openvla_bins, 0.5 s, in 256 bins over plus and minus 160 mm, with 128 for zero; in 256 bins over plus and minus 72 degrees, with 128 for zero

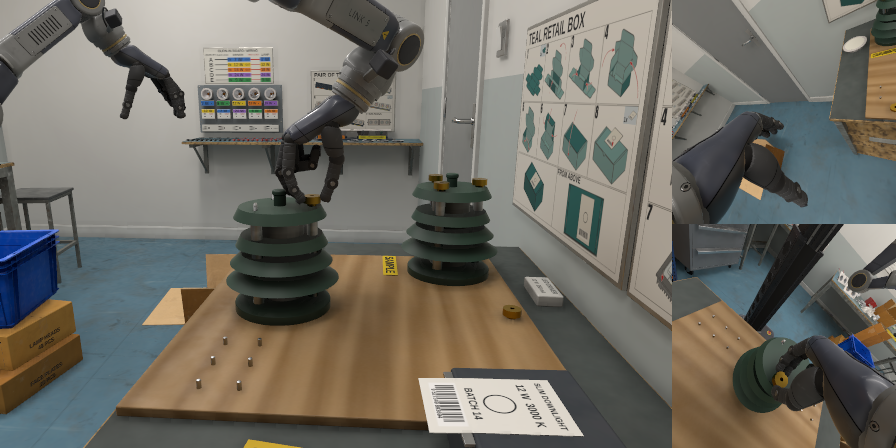R -34 -44 715, 1 97 24, -100 3 -8, 20, tips 15 28 125, 24 64 125, 7 64 126, -10 40 66, -21 39 60. L -383 -234 1057, 0 97 24, -79 15 -60, 96, tips 15 12 123, 21 -106 124, 4 -106 125, -13 -107 122, -28 -104 102. Base. Camera 321, 0 -97 -25

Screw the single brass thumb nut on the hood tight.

128 129 127 128 230 154 6 129 136 126 127 123 126 128 122 126 128 128 125 129 129 124 128 128 128 128 128 128 255 128 128 128 128 128 128 128 128 128 128 128 128 128 128 128 128 128 128
